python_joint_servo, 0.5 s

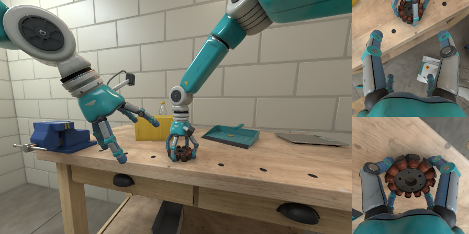R joints 118 43 -147 88 -37 41 174, 514 -286 12, 0 0 -100, 86 51 0, 89, tips 0 -51 123, 51 0 123, 0 51 123, -51 0 123. L joints 102 30 -88 93 -82 42 -35, 462 -96 123, 16 -55 -82, -51 -75 41, 126, tips 0 73 123, 73 0 123, 0 -73 123, -73 0 123. Torso joints 427. Camera 157 -48 201, 85 -51 -12, -52 -86 0
right.servo_j([2.059, 0.747, -2.569, 1.544, -0.644, 0.714, 3.035])
right.gripper.move(0.089)
right.move_thumb(0.000, -0.051, 0.123)
right.move_index(0.051, 0.000, 0.123)
right.move_middle(0.000, 0.051, 0.123)
right.move_ring(-0.051, 0.000, 0.123)
left.servo_j([1.785, 0.529, -1.528, 1.619, -1.434, 0.741, -0.615])
left.gripper.move(0.126)
left.move_thumb(0.000, 0.073, 0.123)
left.move_index(0.073, 0.000, 0.123)
left.move_middle(0.000, -0.073, 0.123)
left.move_ring(-0.073, 0.000, 0.123)
torso.move(0.427)

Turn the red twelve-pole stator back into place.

right.servo_j([2.054, 0.751, -2.564, 1.541, -0.643, 0.717, 3.029])
right.gripper.move(0.099)
right.move_thumb(0.000, -0.057, 0.123)
right.move_index(0.056, 0.000, 0.123)
right.move_middle(0.000, 0.057, 0.123)
right.move_ring(-0.056, 0.000, 0.123)
left.move_middle(0.000, -0.074, 0.123)
left.move_ring(-0.072, 0.000, 0.123)
